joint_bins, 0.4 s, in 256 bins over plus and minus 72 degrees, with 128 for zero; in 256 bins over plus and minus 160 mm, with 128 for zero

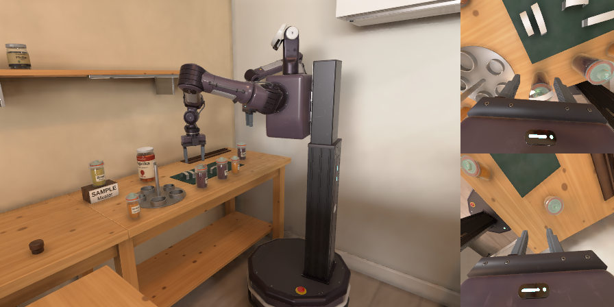R joints -27 131 35 127 -68 29 105, 391 -253 235, 0 -1 -100, 76 -65 0, 38. L joints 116 46 -124 110 -70 12 112, 453 221 128, -1 0 -100, -63 -78 1, 70. Torso joints 620. Base. Camera -374 1272 494, 50 -83 -25, -86 -50 -3

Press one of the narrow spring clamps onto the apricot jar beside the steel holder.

128 128 128 128 128 128 128 88 118 110 126 103 136 133 72 163 127 128 128 128
